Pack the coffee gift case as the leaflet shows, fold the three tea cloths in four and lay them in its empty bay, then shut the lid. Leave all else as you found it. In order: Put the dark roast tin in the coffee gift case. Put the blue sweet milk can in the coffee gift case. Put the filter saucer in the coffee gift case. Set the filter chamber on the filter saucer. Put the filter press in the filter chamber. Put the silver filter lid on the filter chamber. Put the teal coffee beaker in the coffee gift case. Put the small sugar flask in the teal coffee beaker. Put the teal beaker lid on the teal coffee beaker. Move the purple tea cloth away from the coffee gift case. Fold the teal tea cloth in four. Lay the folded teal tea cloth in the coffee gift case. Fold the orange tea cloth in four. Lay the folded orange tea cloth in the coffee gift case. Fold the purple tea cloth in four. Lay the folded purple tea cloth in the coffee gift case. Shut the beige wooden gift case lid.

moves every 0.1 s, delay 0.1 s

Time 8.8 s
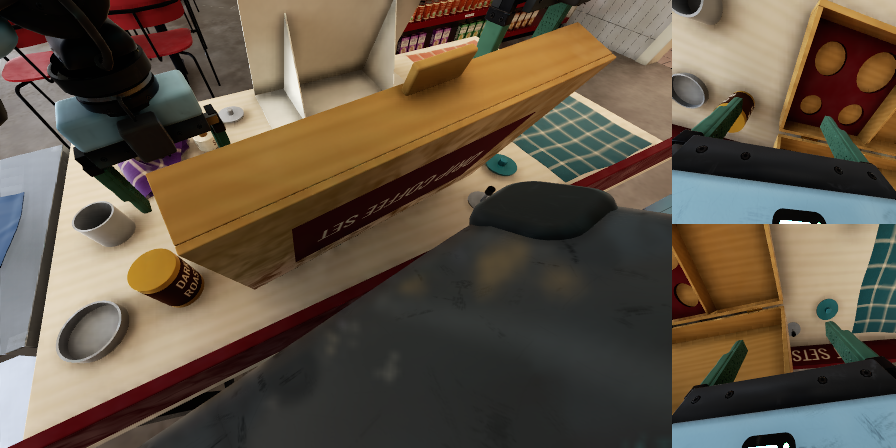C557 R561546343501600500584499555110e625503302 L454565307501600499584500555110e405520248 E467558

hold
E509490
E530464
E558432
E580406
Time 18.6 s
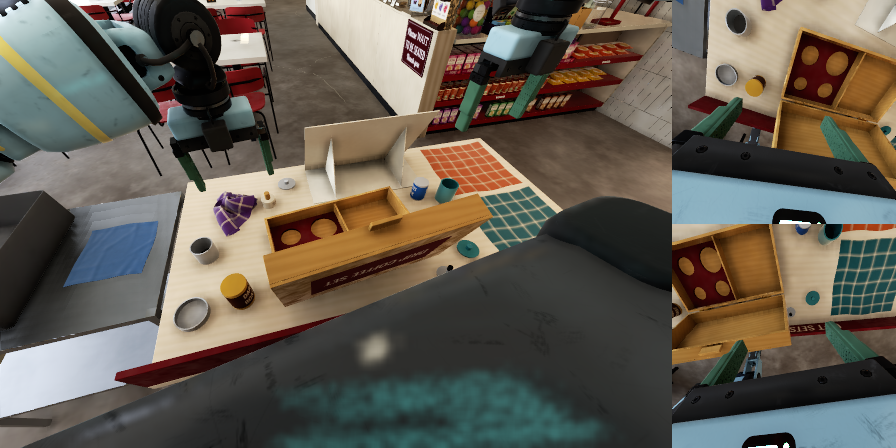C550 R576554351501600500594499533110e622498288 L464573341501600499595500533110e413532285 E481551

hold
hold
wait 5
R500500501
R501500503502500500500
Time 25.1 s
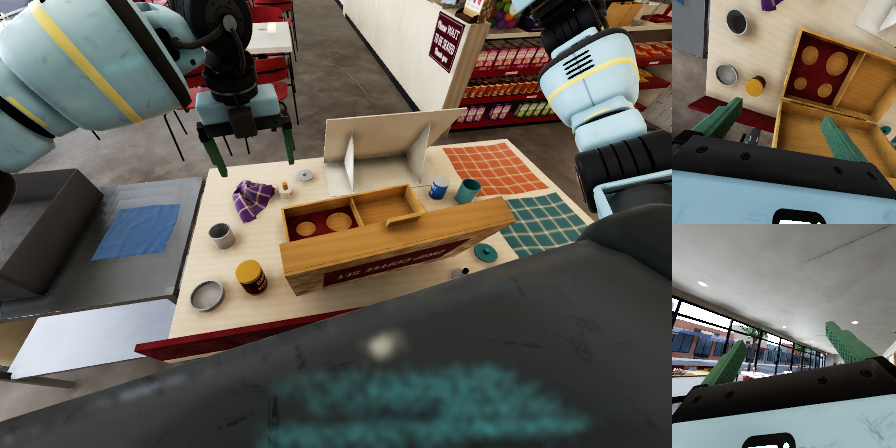C551 R576498421442432546576477561110e597555324 L467573343500600499595500530110e415532288 E483552

R471491518495486526500e451492519
R466492517494486525500e451489515
R463493518494491523500e450485511
R464495524492501520500e451484508
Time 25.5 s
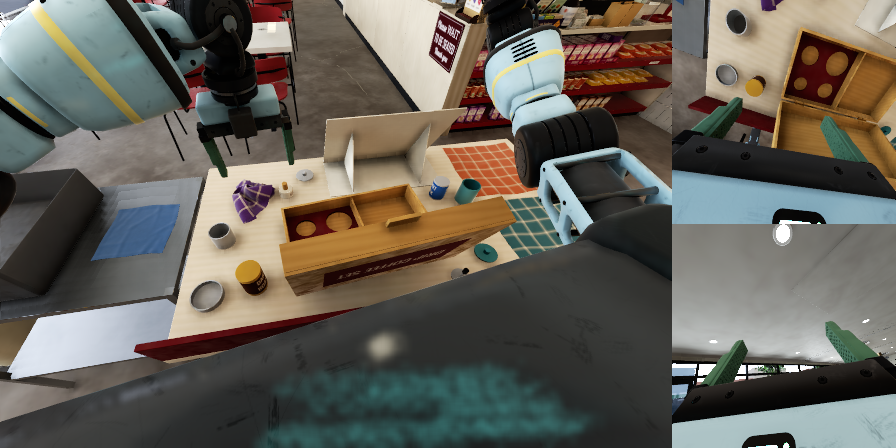C551 R562493429463417542564510576110e575550330 L467573343500600499595500530110e415532288 E483552

R470498528490512514500e458485504
R479502528488518507500
R486503525487519501500
R490504520487518499500
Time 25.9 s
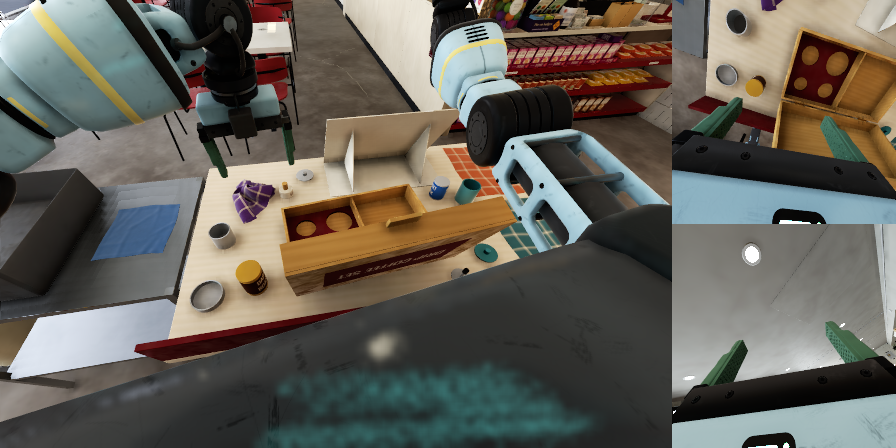C551 R551492440487420559573532560110e561543331 L467573342500600499595500530110e415532288 E483552

R494506515489516500500
R502505510492514502500
R514501503496512506500
R526500497499511510500
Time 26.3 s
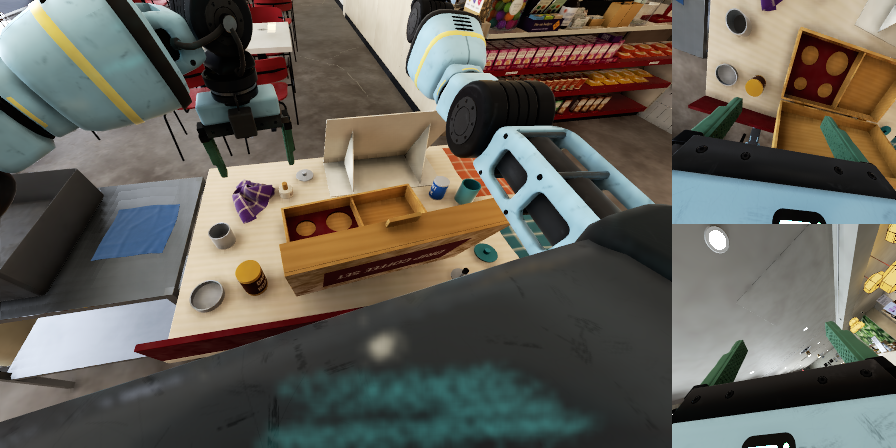C551 R550494446504429570584540537110e555543331 L467573342500600499595500530110e415532288 E483552

R533501493502510513500e502508500
R536502492503510514500e506505500
R539505491502510514500e504507501
R537510492501510514500e502508500
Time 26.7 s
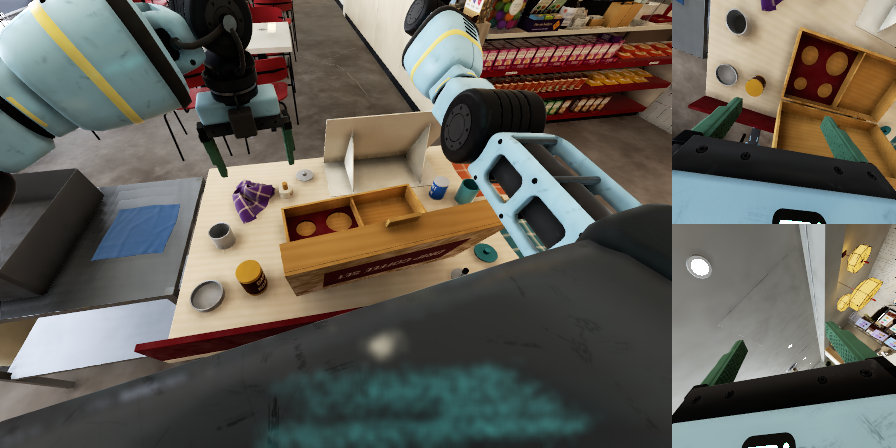C551 R564494443527430566580555525110e556547331 L467573342500600499595500530110e415532288 E483552

R534511492500510514500e502506500
R532515493499509514500e502507500
R532515493498508514500e502506500
R530519494496508514500e502506499
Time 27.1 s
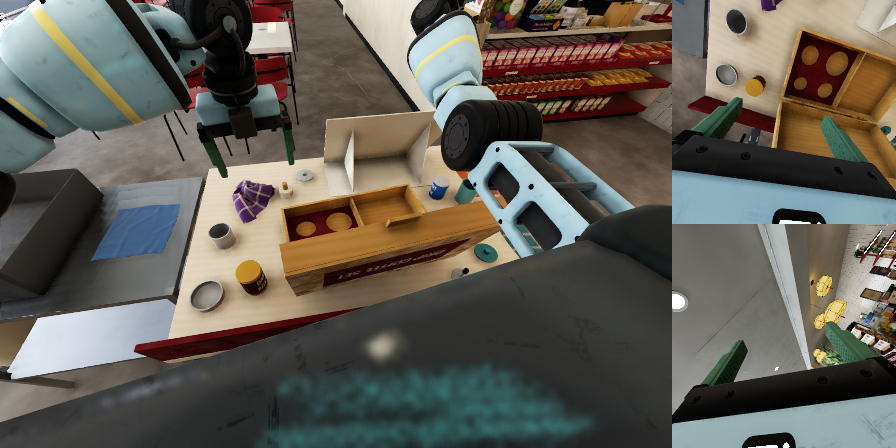C551 R579499439550439561569571515110e557550331 L467573342500600499595500530110e415532288 E483552

R527522494496507514500e502506500
R524524496495506514500e502506500
R522524497494505515500e502504500
R519525498494504515500e501502500
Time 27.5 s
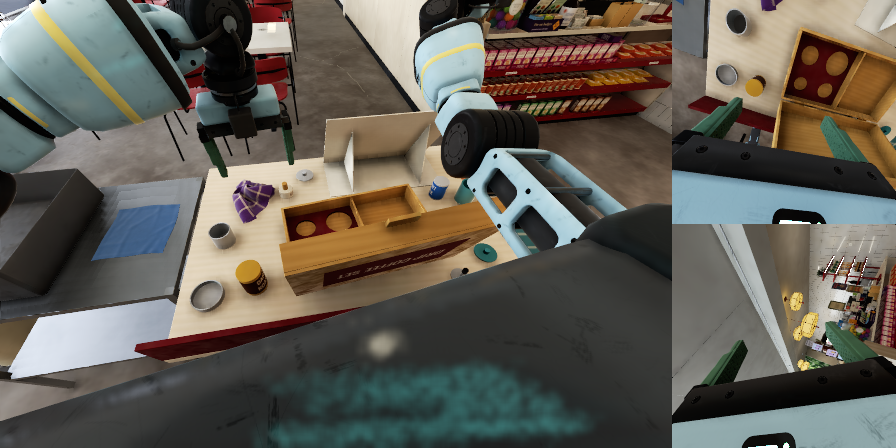C551 R591509438567456559553585503110e558553331 L467573343500600499595500530110e415532288 E483552

R516526499494503517500
R512527501495501518500e499498501
R507527503496499520500e500496501
R504528504496498521500e499494501
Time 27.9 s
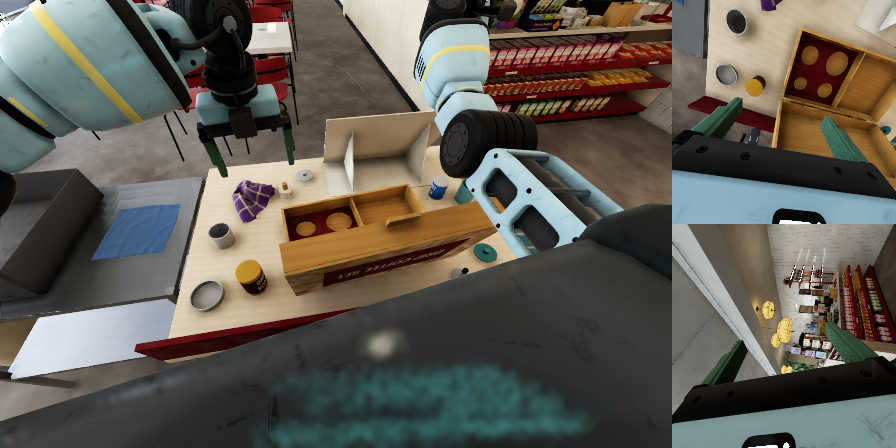C551 R597521438578479560530595494110e558552331 L467573343501600499595500530110e415532288 E483552

R499527505496498522500e497490501
R494528505497497523500e496489501
R489527505497496523500e496489500
R485522505498496523500e496486500
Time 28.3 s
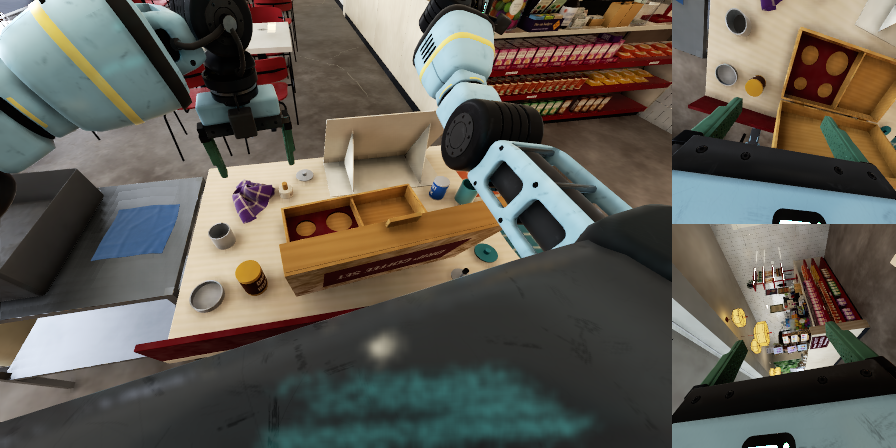C551 R596533440577509563496599490110e556548331 L467573342500600499595500530110e415531288 E483552

R481523505498496522500e496487500
R478522505497496521500e496489500
R477517503497496520500e497488500
R475517502497496519500e497489500
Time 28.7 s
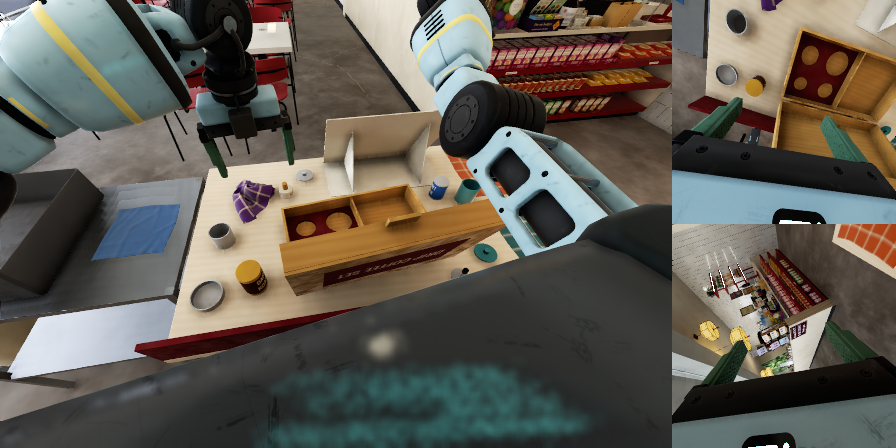C551 R587544442564538567462591484110e555543331 L467573342500600499595500530110e415532288 E483552

R474513502497496518500
R473513501497496517500
R473510500498496516500
R474509500497496515500
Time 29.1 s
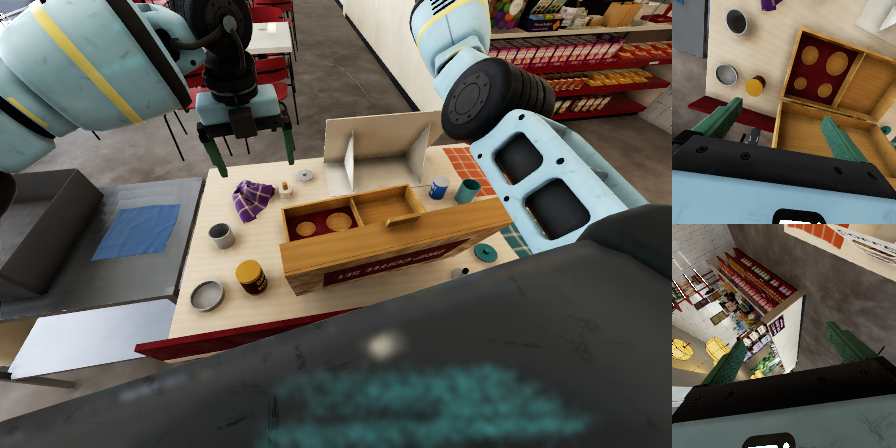C551 R577549442550554568443579479110e553538330 L467573343500600499595500530110e415532288 E483552

R475506500497496514500
R476504499498496513500
R476505498498496511500
R478504498498497510500
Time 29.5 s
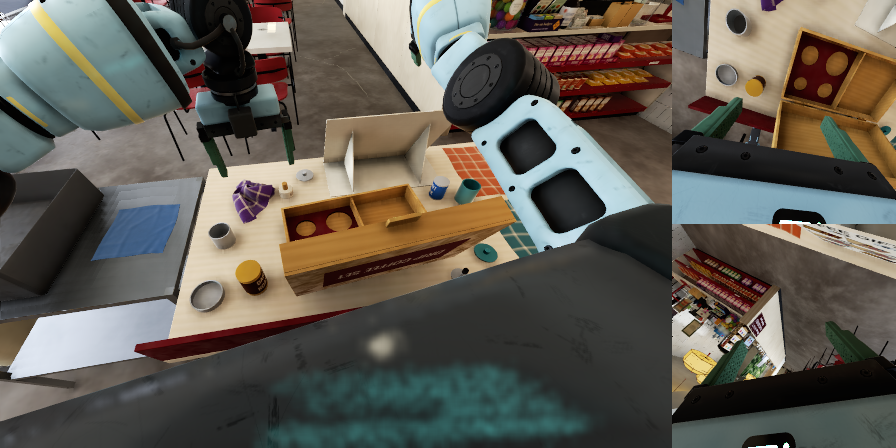C551 R566552442533565568429565472110e552535330 L467573343500600499595500530110e415532288 E483552

R481502498498497509500
R483501498498497508500
R485500498498498506500
R488500498499498505500
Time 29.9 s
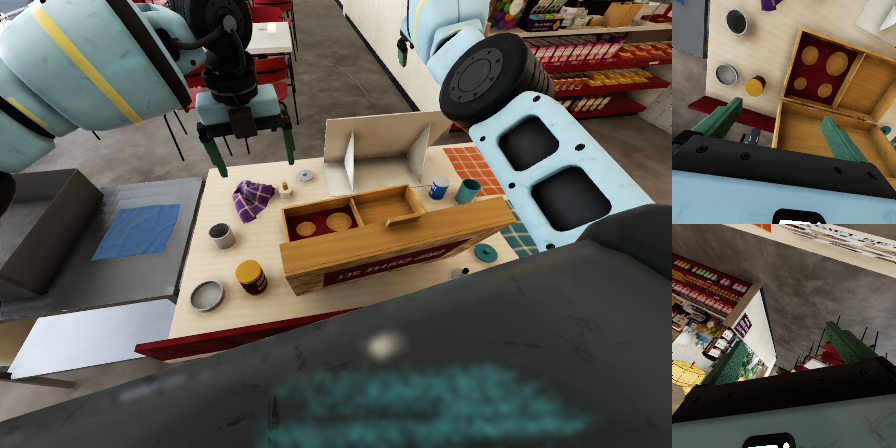C551 R557552441522571567423555467110e552532329 L467573343500600499595500530110e415532288 E483552

R490501498499498505500
R492501499499499504500
R495499500499499502500
hold
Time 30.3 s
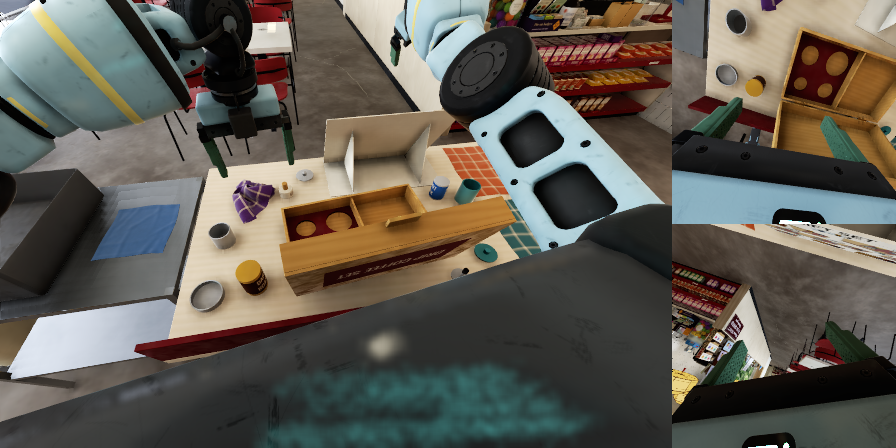C551 R553553440516573567420549465110e552531329 L467573343500600499595500530110e415532288 E483552

hold
hold
R499500500
hold
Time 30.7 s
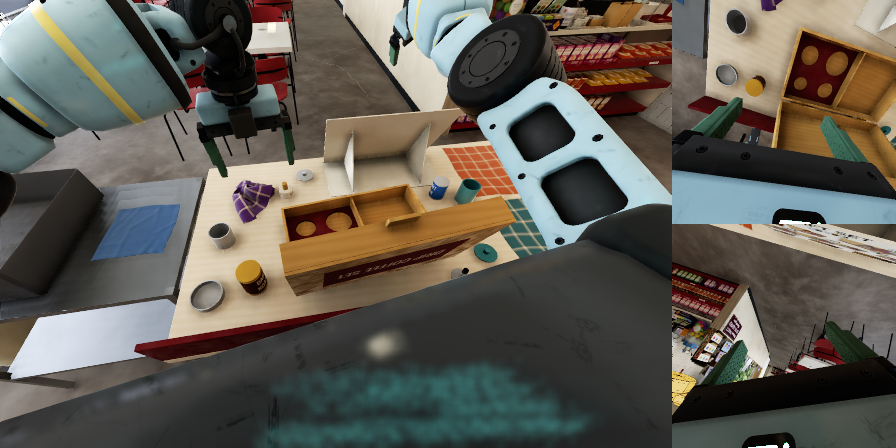C551 R553553440515573566421549464110e552530329 L467573343500600499595500530110e415532288 E483552

hold
hold
B501498500
B503493499
B507487499
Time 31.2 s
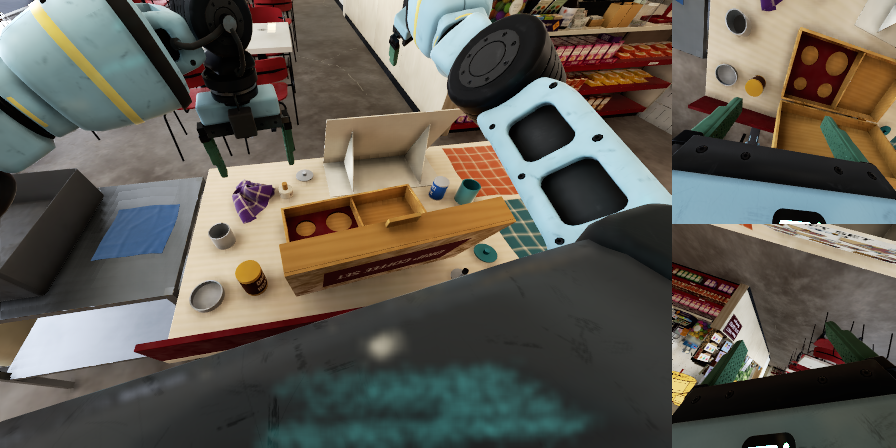C551 R553552441515573566421549464110e552530329 L467573343501600499595500530110e415532288 E483552

B510480499
B512474498
B514470497
B516468497
